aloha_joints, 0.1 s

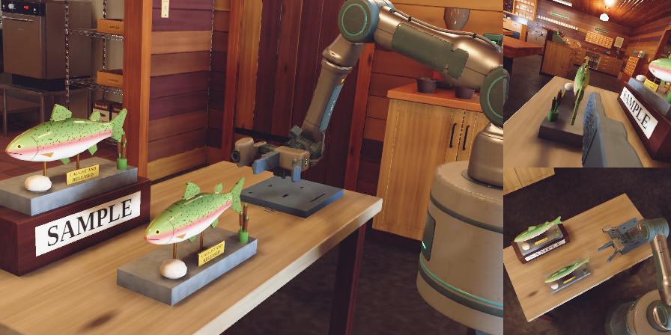R joints 31 69 94 74 95 17, 558 -42 159, 25 97 0, 97 -25 -1, 80. Torso joints 270. Base. Camera 217 1286 547, 25 -93 -27, -96 -28 8
[0.546, 1.197, 1.644, 1.291, 1.656, 0.291, 0.89, 0.270, 0.000, 0.000, 0.000]

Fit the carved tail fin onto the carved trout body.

done
